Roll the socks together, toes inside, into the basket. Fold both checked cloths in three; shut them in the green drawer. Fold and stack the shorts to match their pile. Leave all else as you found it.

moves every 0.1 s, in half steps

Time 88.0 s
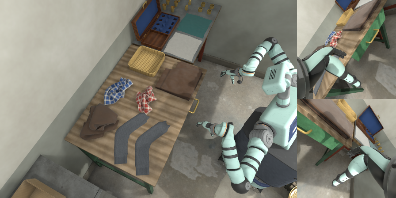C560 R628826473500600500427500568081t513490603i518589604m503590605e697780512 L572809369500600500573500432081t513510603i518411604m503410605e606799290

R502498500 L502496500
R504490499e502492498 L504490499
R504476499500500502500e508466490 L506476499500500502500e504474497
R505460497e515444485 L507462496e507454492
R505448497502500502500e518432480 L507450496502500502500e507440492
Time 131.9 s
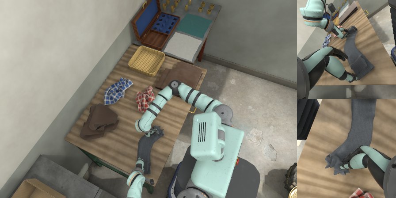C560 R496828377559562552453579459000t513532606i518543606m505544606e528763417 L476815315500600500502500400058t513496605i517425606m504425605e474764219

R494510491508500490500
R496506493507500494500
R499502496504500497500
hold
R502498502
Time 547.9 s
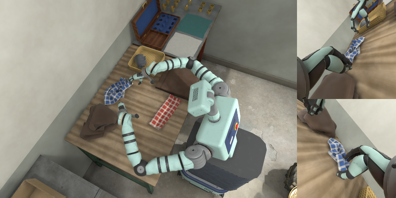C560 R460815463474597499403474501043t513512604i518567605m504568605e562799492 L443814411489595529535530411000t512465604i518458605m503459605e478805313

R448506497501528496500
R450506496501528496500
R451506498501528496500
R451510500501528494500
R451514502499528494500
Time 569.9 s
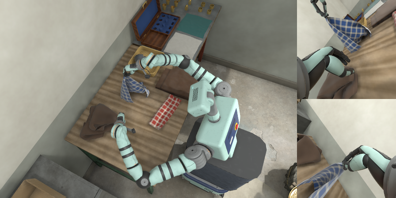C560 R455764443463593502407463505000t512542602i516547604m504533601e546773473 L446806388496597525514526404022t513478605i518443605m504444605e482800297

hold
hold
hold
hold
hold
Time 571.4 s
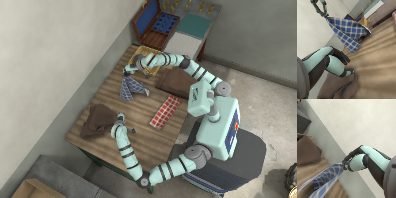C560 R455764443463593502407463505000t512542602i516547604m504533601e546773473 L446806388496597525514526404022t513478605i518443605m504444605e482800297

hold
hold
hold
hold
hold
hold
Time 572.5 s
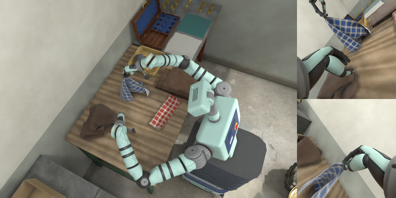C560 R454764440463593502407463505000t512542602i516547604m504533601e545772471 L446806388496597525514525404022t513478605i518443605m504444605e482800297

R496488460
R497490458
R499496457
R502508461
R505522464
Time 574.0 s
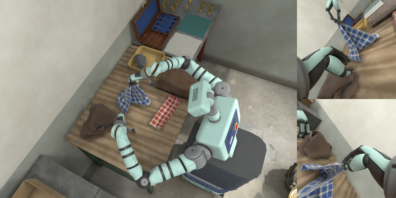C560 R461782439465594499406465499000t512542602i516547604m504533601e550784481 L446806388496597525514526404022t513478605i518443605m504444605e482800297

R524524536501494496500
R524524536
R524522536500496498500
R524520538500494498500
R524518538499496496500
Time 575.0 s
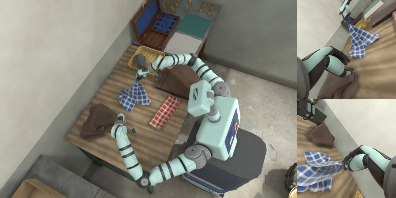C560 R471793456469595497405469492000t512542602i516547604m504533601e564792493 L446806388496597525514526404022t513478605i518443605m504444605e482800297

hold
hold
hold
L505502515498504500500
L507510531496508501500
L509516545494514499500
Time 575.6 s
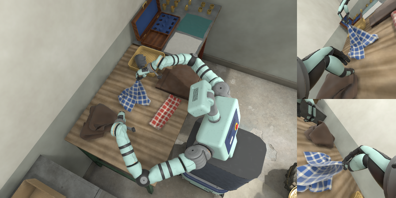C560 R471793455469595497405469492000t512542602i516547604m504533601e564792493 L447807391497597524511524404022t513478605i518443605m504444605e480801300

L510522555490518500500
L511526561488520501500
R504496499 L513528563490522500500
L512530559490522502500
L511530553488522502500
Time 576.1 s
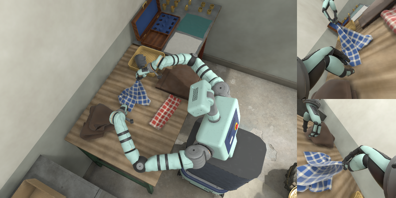C560 R471793456469595497405469492000t512542602i516547604m504533601e564792493 L449816407501599514491514401022t513478605i518443605m504444605e477803319

L513528552488522502500
L513528550491522504500
L509530545491524504500
L510532539491524504500
L510536527493520504500
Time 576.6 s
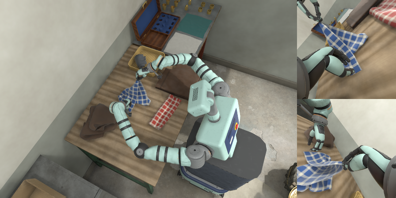C560 R471793456469595497405469492000t512542602i516547604m504533601e564792493 L451825420501600503469503405022t513478605i518443605m504444605e478803338

L507538513495516503500
L503536504496510503500
L502530500498506500500
L504516497
hold
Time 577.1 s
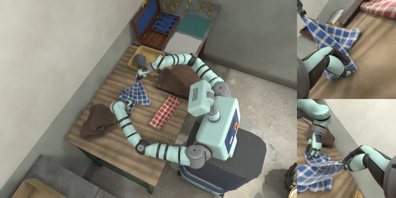C560 R471793456469595497405469492000t512542602i516547604m504533601e564792493 L452835422501600499460500408022t513478605i518443605m504444605e479806343

L502496498
hold
hold
L502500500
L502502500
L504502497
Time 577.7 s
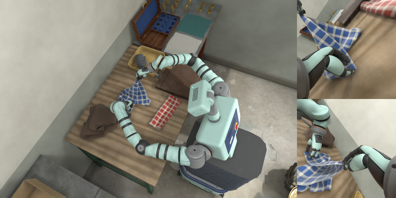C560 R471793456469595497405469492000t512542602i516547604m504533601e564792493 L452835422500600500460500408021t513478605i518444605m504444605e479807343

L504504497
L502504498m500499500
hold
hold
Lt500495500i500504500m500504500
hold
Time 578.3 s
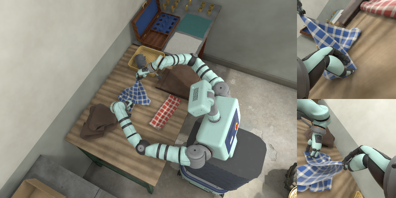C560 R471793456469595497405469492000t512542602i516547604m504533601e564792493 L452835422500600500460500408018t513476605i518445605m504445605e479807343

L502502498t500495500i500504500m500504500
Lt500495500i500504500m500505500
Lt500495500i500504500
Lt500495500i500504500m500505500
Lt500494500i500504500m500505500
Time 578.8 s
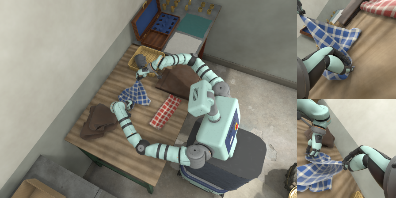C560 R471793456469595497405469492000t512542602i516547604m504533601e564792493 L452835422500600500460500408008t513471605i518451605m504451605e479807343

Lt500494499i500504500m500505500
Lt500493499i500504500m500505500
Lt500493500i500504501m500505500
Li500504500m500505500
Lt500494499i500505499m500505500
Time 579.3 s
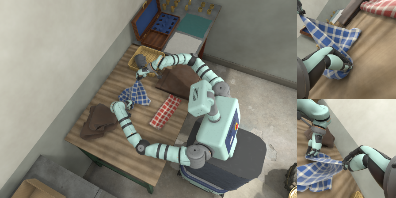C560 R471793456469595497405469492000t512542602i516547604m504533601e564792493 L452835422500600500460500408000t513464606i518456606m503458606e479807343

Lt500494499i500504499m500502500
Lt502482493i499510496m500504497
Lt504470486i498518492m501508495
Lt506463479i497523487m501511493
Lt506466480
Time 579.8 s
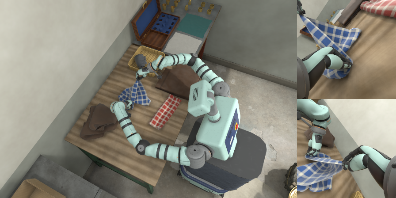C560 R471793456469595497405469492000t512542602i516547604m504533601e564792493 L452835423500600500460500408000t512459604i518459605m504460604e479807343

hold
Li497520489
Li497519489
hold
L502502498
hold
L501504496
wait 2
R502494500500496500500 L501490496502498500500
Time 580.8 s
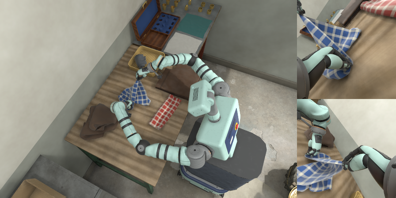C560 R471793456469595496405469492000t512542602i516547604m504533601e564792493 L452835422500600500460500408000t511457604i518460605m504460604e479807343

R505488503500492500500 L501476494
R507482505500490500500 L502456491504496499500
R511478504500488500500 L504442489506496499500
R513476503500484500500 L503436485506494499500
R513476505500484500500 L505434483506494499500t501503501i500498501m500498501
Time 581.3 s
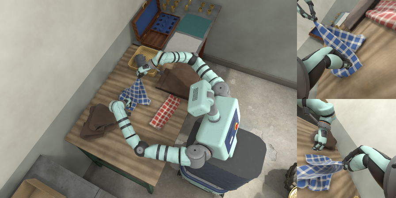C560 R473788457470595493407469480000t512542602i516547604m504533601e565791494 L452822420501600504465505407000t511457604i518460605m503460604e478802339

R513476505500484500500 L504434479507492496500t501506501
R513474503500484502500 L502434473509492496500
R515472503500486502500 L506436468509492496500
R519472502500486500500 L505436466509492496500t501494497i499507497m500501499
R518472500500486500500 L508436468509492496500t501495498i499506498m500501500
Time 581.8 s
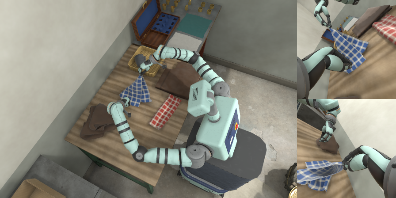C560 R477782458470595489411468467000t512542601i516547604m504533601e566789494 L453804413503599513472514405000t512461604i519457606m503460604e476797330

R518472500498486500500 L509436467510492498500t501496498i499505498m499500500
R518470500498486500500 L510436469508492498500t501500500i499502500m499499501
R518468498500486502500 L511436475507492496500t501501500m500498501
R518468498500486502500 L514436481509492496500m500498501
R518468496500488500500 L515436485510492498500t501501500i500501500
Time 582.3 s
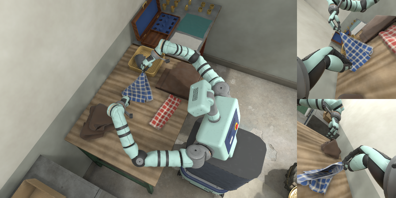C560 R482774458471594484417467456000t512542601i516547604m504533601e567786494 L456787406504597522480523405000t512463604i518458606m503460605e476790322

R520468496500488500500 L518434486508492498500t501500499
R520466496498488502500 L518434486508492498500
R520464496498490502500 L518434486510492498500t500499499i500502499
R519464494500490500500 L518434486510492498500t500498499
R519464492500490500500m500498499 L516436488508492498500
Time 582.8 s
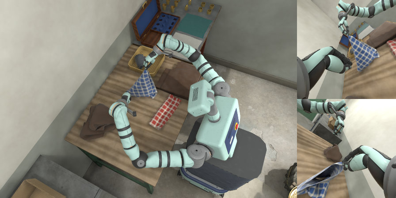C560 R487765457472594481422466447000t512543601i516548604m504532600e567782494 L460769403503595530488531406000t512462603i519457606m503459605e477783319

R519468492500492500500 L516442490506494499500
R515474495500494500500 L514454491506496499500
R511480496498494500500 L511466494506496499500
R507488496 L505480497
hold
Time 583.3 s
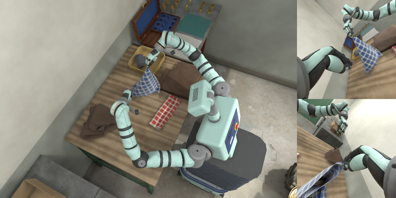C560 R490760456473594479425466444000t512543601i516548604m504532600e567779493 L462760402503594534492534406000t512462603i519457606m503459605e478778318

Lt500499499
L504498499
Li500501500
hold
R502496498 Lt500499500
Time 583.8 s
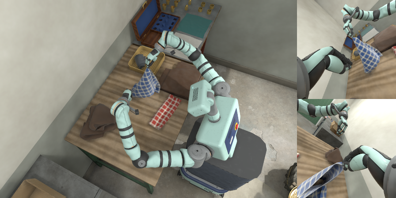C560 R489760456473594479425466444000t512543601i516548604m504532600e567779493 L462760402503594534492534406000t512462602i519457606m503459605e478778318

L502498498
hold
R502498498 Lm500500499
Lm500500499
Li500502499m500501500
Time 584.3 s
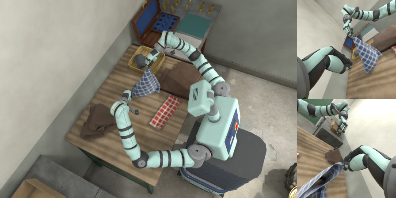C560 R489760455473594479425466444000t512543601i516548604m504532600e566779493 L462760402503594534492534406000t512462603i519457606m503459604e478778318

R504490499502500502500 L504490497m500500501
R507474496e505478493 L507476496500500502500e507480503
R509458496500500502500e510460490 L509458496e515460501
R511446494e509450486 L511444494e517450505
R507448496e503454483 L507448496e515456511
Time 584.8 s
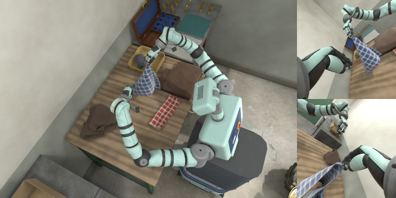C560 R491750455472594479425465444000t512543601i516548604m504532600e569770491 L464750400502594535491535407000t512462603i520457605m503459605e481769317

R500458500e499462484 L500460500e513464514
R498468500e501468485 L498468500e512468508
R500470500500500502500e503468487 L500470500500498502500e513468505
R502462500e505460485 L502462500e514462507
R504460497e505456483 L504458499e516458509
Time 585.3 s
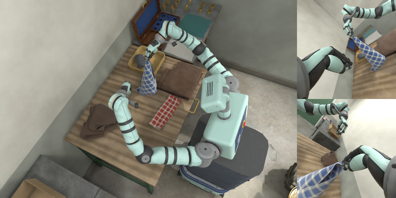C560 R490740455471594479425465443000t512543601i516548604m504532600e571759487 L463740401501594535492535407000t512462603i520457605m503459605e485758319

R502460500e502456481 L502462500500500500500e517458511
R498460500500500498500e500454480 L498462500e517456513
R496466503e498458480 L496466501500500498500m500501500e515458513
R496478503e501470484 L496476501e513468512
R496492503 L496492503
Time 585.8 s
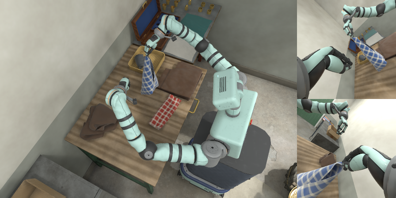C560 R490732455472594479425465443000t512543601i516548604m504532600e572747483 L462732401502594535492535407000t512462603i520457605m503459605e489747320

Lm501500499
R500500500 L500502500498500500500
R502494500500500500500
hold
Lm500501500
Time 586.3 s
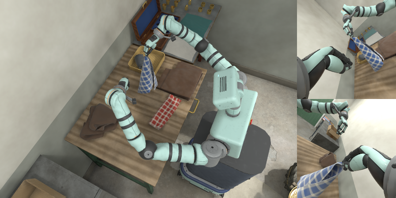C560 R489733456473594479425466444000t512543601i516548604m504532600e572747483 L462733402503594534492534406000t512462603i520457605m504459605e490747321

hold
hold
hold
hold
R502496498
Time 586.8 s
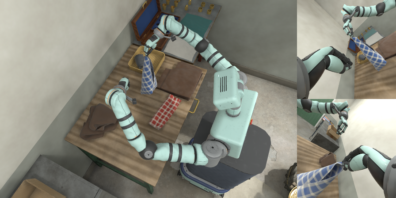C560 R489733456473594479425466444000t512543601i516548604m504532600e572747483 L462733402502594534492534406000t512462603i520457605m503459605e490747321

hold
hold
hold
hold
hold
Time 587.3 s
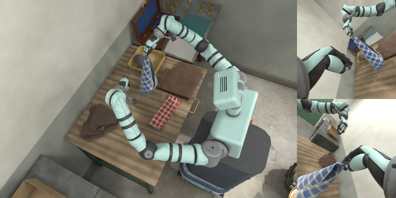C560 R489733456473594479425466443000t512543601i516548604m504532600e572747483 L462733401502594534492534406000t512462603i520457605m503459605e490747321

hold
hold
hold
hold
Lm499500500
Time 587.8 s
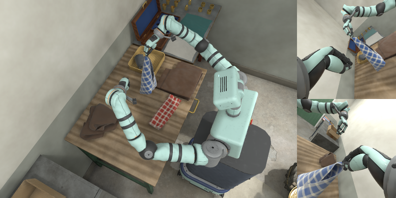C560 R489733456473594479425466443000t512543601i516548604m504532600e572747483 L462733401502594534492534406000t512462603i520457605m503459605e490747321

hold
hold
Lt501499500i499502500
hold
Lt501499499
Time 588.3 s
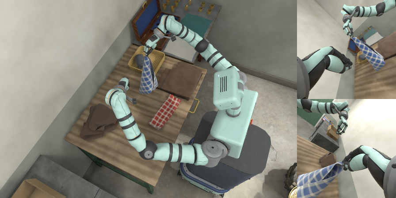C560 R489733456473594479425466443000t512543601i516548604m504532600e572747483 L462733401502594534492534406000t512463603i519457606m502459605e490747321

Lm501500499
hold
Lm501501500
hold
Lm500501500
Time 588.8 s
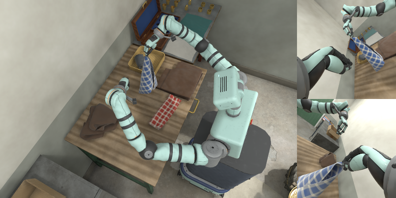C560 R489733456473594479425466443000t512543601i516548604m504532600e572747483 L462733401502594534492534406000t512463602i519457606m504459605e490747321

hold
hold
hold
hold
hold
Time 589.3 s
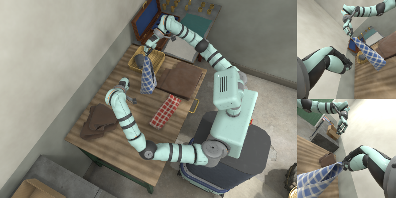C560 R489733456473594479425466443000t512543601i516548604m504532600e572747483 L462733401502594534492534406000t512463602i519457606m503459605e490747321

B500501500
B500507500
B500518500
B499530500
B499540501
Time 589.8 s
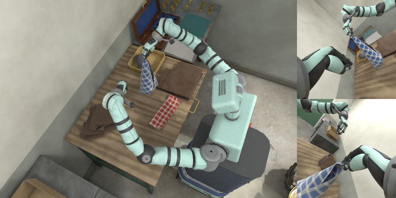C560 R485733448472594478425465444000t512543601i516548604m504532600e569747476 L458733394502594533492534406000t512463602i519457606m503459605e486747314

B499549501
B498556501
B498561501
B499563501
B499563501
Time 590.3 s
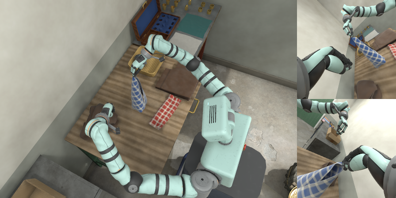C560 R471733417473594479425465443000t512543601i516548604m504532600e555747448 L444733363502594534492534406000t512463602i519457606m503459605e473747285

B498561501
B498556501
B499549501
L507494505500500500500 B499540501
L506496509 B499530501
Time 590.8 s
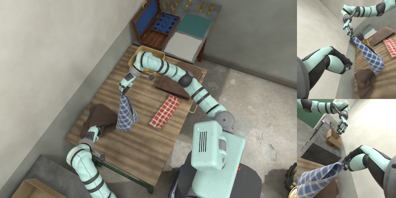C560 R458733391473594479425466443000t512543601i516548604m504532600e542747421 L431733336503594535493535406000t512463602i519457606m503459605e461747259

B500518501
B500507500
hold
hold
R504496497500500500500
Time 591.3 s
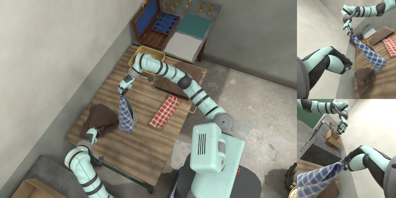C560 R458733390473594479425465443000t512543601i516548604m504532600e540747417 L431733335502594534493534406000t512463602i519457606m503459605e459747254

hold
hold
hold
hold
hold
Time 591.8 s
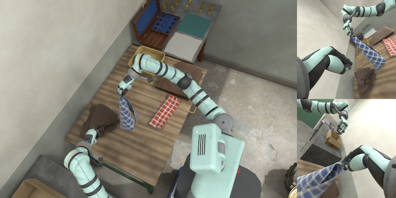C560 R457733389473594479425466443000t512543601i516548604m504532600e540747417 L431733335502594534493534406000t512463602i519457606m503459605e459747254

hold
R504502497500504500500 L505508495t501500500i500501500m500499500
R503508495500508500500 L506520491500498500500t500508501i501494501m500492501
R501512494500512500500 L507532486498496500500t500517501i500485501m500486501
R500516492500516500500 L509540484498496500500t500520501i500482501m500485500
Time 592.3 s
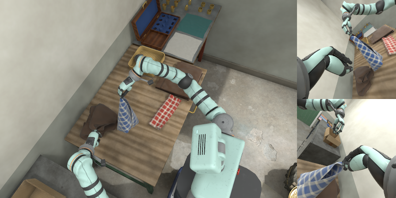C560 R457735388472594481421466449000t512543601i516548604m504532600e542748418 L432739333501594534495534406011t512473603i519449607m503450606e458750250

R500518492500520500500 L511546483i500485500m500487500
R500520492500520500500 L510550481498496498500t500507500i499492498
R501522487500520500500 L513552483498496498500m500496500
R499520488500520500500 L511552483498496500500i499500499
R499520488500520500500 L511552485498496500500t500499501
